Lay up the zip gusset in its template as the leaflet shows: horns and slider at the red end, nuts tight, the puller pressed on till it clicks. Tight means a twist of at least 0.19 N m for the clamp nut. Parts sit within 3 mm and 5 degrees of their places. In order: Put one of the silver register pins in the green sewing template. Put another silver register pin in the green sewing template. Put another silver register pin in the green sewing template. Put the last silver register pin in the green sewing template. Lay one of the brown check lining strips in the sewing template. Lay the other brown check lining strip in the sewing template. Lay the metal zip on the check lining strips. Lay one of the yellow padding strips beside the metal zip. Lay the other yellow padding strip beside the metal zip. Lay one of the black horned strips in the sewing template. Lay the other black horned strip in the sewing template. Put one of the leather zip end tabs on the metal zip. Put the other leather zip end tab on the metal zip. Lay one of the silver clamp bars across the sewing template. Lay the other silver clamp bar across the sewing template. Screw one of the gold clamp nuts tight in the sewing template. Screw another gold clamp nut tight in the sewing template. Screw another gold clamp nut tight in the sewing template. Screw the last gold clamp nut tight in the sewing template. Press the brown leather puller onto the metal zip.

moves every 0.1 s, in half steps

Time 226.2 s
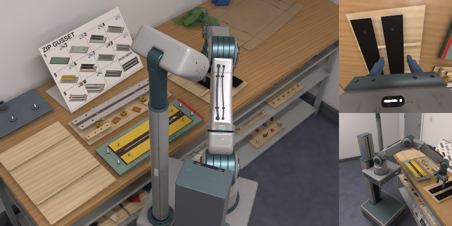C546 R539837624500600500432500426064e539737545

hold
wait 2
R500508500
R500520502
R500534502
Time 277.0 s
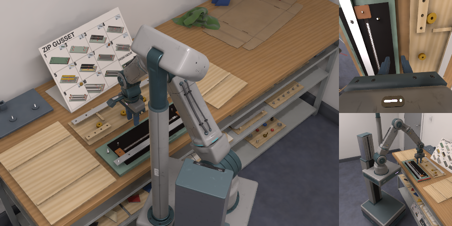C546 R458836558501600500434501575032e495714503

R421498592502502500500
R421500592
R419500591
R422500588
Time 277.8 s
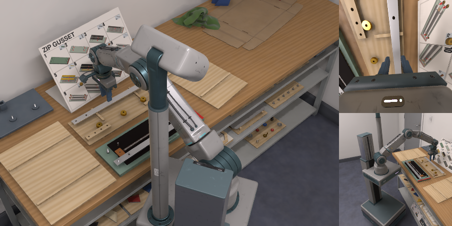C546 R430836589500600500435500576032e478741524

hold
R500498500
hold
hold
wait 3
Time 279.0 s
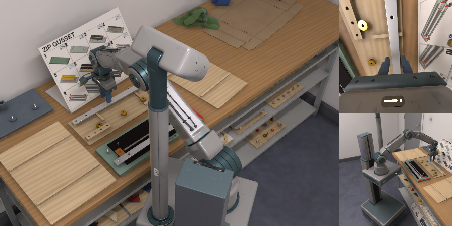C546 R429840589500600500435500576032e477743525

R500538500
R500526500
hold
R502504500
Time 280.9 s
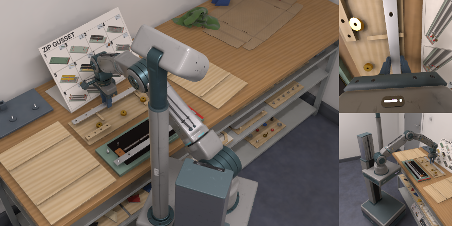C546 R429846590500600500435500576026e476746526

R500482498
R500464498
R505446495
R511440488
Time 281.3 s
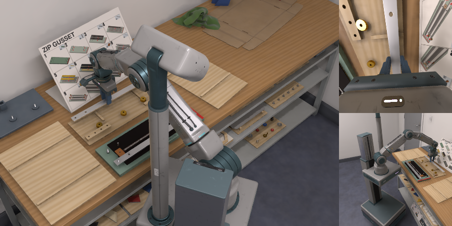C546 R430840589500600500435500576026e477743524

R529456468
R549478446
R563492429
R572498417
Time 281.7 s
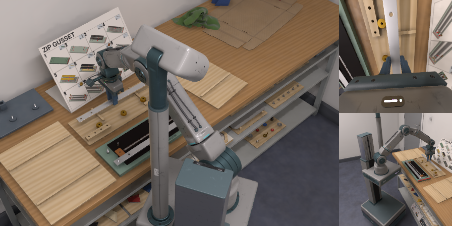C546 R439834579500600501435499576026e484729516

R576500412498498500500
R578498412
R577498414
R572500417
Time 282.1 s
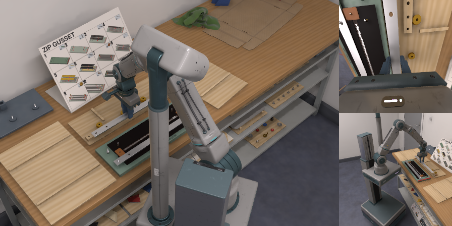C546 R456834560499600500434500575026e494716505

R558506434
R541514453
R523520475
R508520492
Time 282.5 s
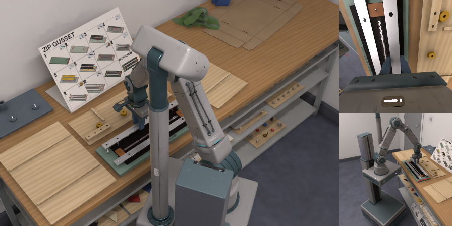C546 R466836549500600500434500575026e499711500

R500512500
R500504500
hold
R500498500
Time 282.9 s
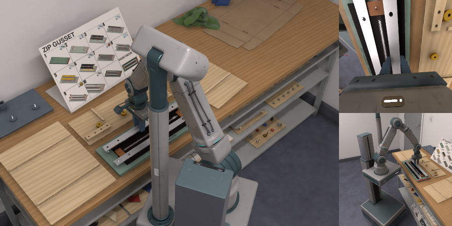C546 R466838549500600500434500575026e499712501

hold
hold
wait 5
R500502500
R500504500
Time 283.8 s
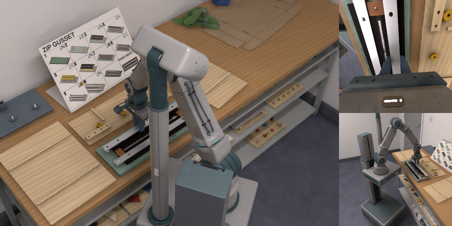C546 R466838549500600500434500575026e498712501

R500506500
R502508500
R502508500
R500508500
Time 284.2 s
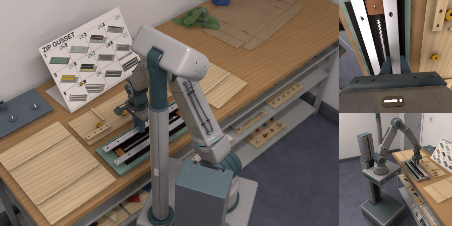C546 R466840549500600500434500575026e498713502

R500508500
R500508500
R500508500
R500510498
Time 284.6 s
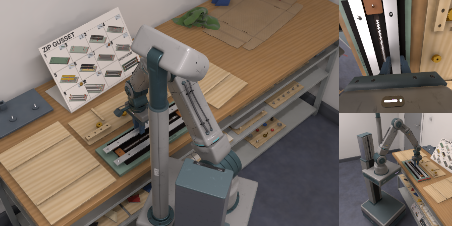C546 R466842549500600500434500575026e497714503

R502510499
R502508500
hold
hold
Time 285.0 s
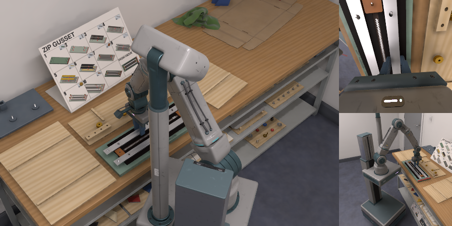C546 R466844549500600500434500575026e496714504

hold
R500498500
hold
hold
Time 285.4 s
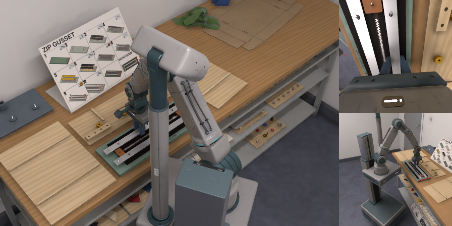C546 R466844549500600500434500575026e496714504

hold
R500500500500500500514
R500500500500500500504
hold
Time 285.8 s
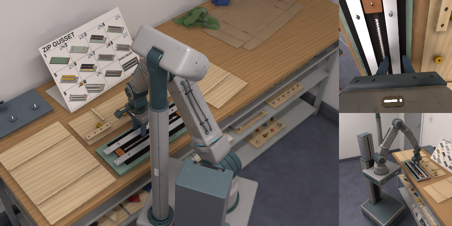C546 R466844549500600500434500575038e496714504

hold
hold
hold
R500484500
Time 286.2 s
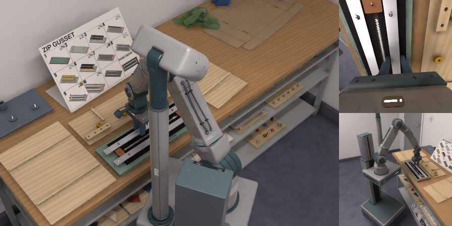C546 R466843549500600500434500575030e496714504

R500470500500498500500
R500464502500490500500
R497468505500478500505
R492482515500452500500
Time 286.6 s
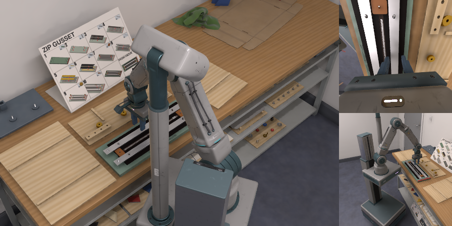C546 R465836550500600500425500566035e499711501

R488494522500428500500
R482500531500412498500
R476500539500402498500
R472500547500400498500
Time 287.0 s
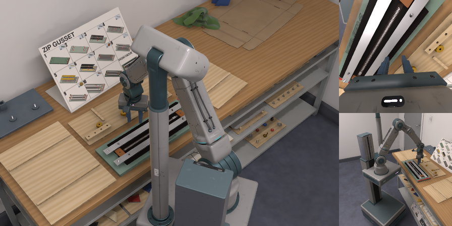C546 R461836557500600500400500504035e501714508

R470500552500400500500
R468498552500400500503
R468498552500400500500
R469500548500400500494
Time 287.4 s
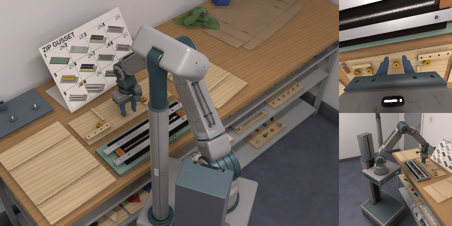C546 R454836569500600499425500434037e502720519

R474500545502400499500
R479500536502404499500
R483500527500412500500
R489500520500434500500
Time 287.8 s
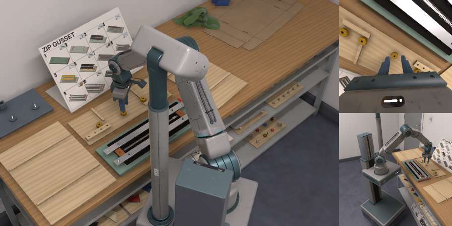C546 R449836576500600500485500401032e504726528

R495502513500460500500
R497502505500480500500
hold
hold
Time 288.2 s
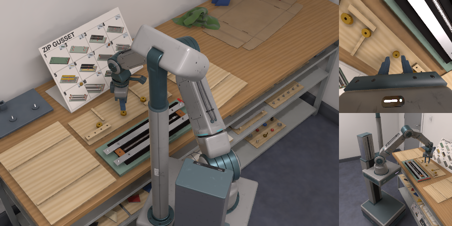C546 R449837577500600500498500400032e505728530

R500498498
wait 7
R500502500
hold
hold
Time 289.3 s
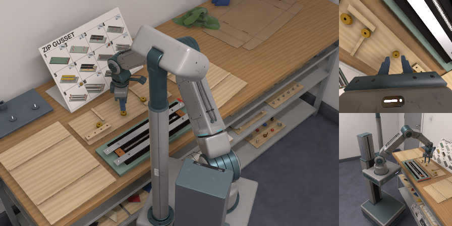C546 R448837577500600500498500400032e505728530

hold
R497508497
R495520497
R497538497
R498548500
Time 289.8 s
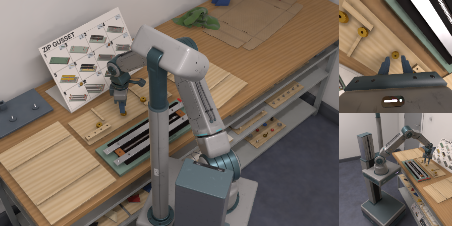C546 R448841576500600500498500400032e504730532

R500542500
R500526502
R502512500
hold
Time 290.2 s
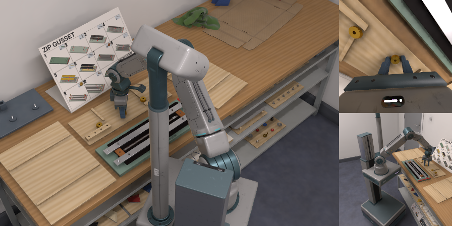C546 R448847576500600500498500400032e502733534

hold
R500498500500500500487
hold
R500500500
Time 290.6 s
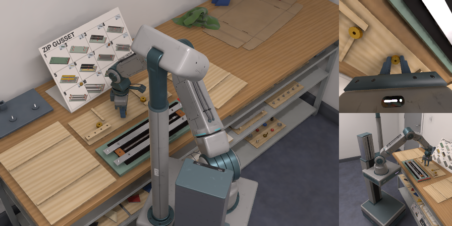C546 R448848576500600500498500400024e502733534

hold
R500500500502500500493
hold
R500500500500500500500
hold
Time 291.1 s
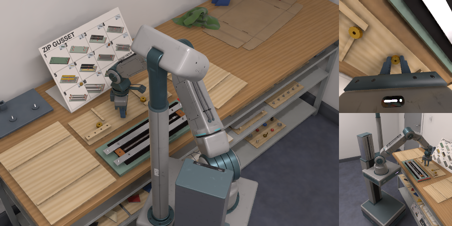C546 R448848576500600500498500400024e502733534

hold
R500482498
R501460496500498500500
R501442486500486500500
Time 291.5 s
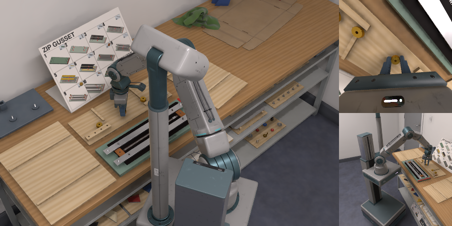C546 R448844576500600500498500400024e503731532

R501438471500468500500
R499454446500440500500
R500480419499416498500
R499496405500402498500
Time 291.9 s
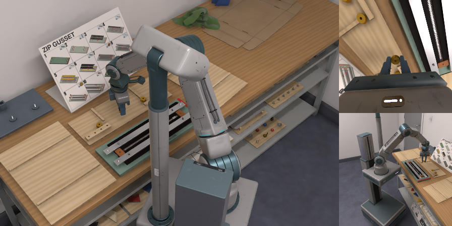C546 R448834568499600500531500405024e508723527

R499500397500398498500
R500500395500396498500
R500500395499396498500
R500500395499396498500
